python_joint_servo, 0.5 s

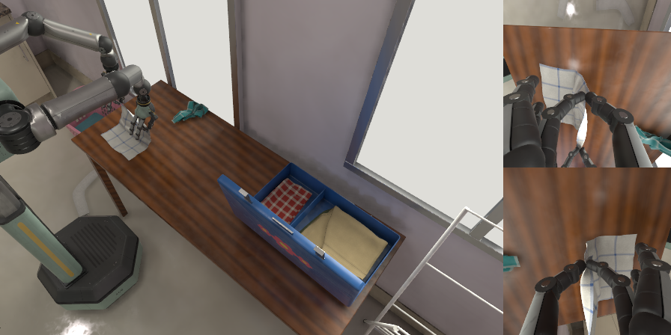R joints 88 4 -126 63 -61 21 -29, 562 -66 104, -15 -1 -99, -99 -4 15, 0, tips 0 -11 145, 23 78 145, 0 5 147, -23 78 145. L joints 86 24 -114 73 -66 13 -38, 567 163 128, -14 -8 -99, 99 3 -14, 0, tips 0 6 146, 23 -78 145, 0 -9 148, -23 -78 145. Torso joints 853. Base. Camera 11 -1296 1452, 43 41 -80, 69 -72 0
right.servo_j([1.537, 0.062, -2.200, 1.106, -1.056, 0.362, -0.505])
right.gripper.move(0.000)
right.move_thumb(0.000, -0.011, 0.145)
right.move_index(0.023, 0.078, 0.145)
right.move_middle(0.000, 0.005, 0.147)
right.move_ring(-0.023, 0.078, 0.145)
left.servo_j([1.507, 0.410, -1.982, 1.267, -1.158, 0.224, -0.655])
left.gripper.move(0.000)
left.move_thumb(0.000, 0.006, 0.146)
left.move_index(0.023, -0.078, 0.145)
left.move_middle(0.000, -0.009, 0.148)
left.move_ring(-0.023, -0.078, 0.145)
torso.move(0.853)
base.move(0.000, 0.000, 0.000)

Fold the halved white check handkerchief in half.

right.servo_j([1.533, 0.074, -2.189, 1.146, -1.054, 0.334, -0.482])
right.move_thumb(0.000, 0.003, 0.138)
right.move_middle(0.000, -0.016, 0.136)
right.move_ring(-0.023, 0.079, 0.145)
left.servo_j([1.502, 0.451, -1.974, 1.343, -1.145, 0.179, -0.625])
left.move_thumb(0.000, -0.010, 0.139)
left.move_middle(0.000, 0.015, 0.136)
